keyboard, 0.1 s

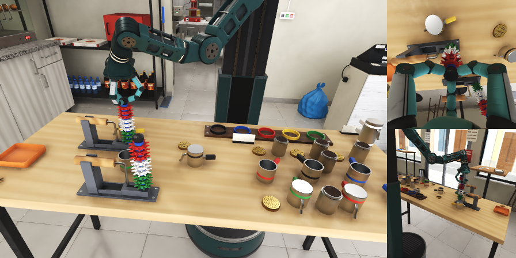R -232 324 716, 1 100 -1, 75 -1 -66, 27, tips 0 -22 136, 18 11 135, -18 11 136. Base. Camera 521, 1 51 86, 100 -3 0

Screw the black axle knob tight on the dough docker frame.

> q11 x1
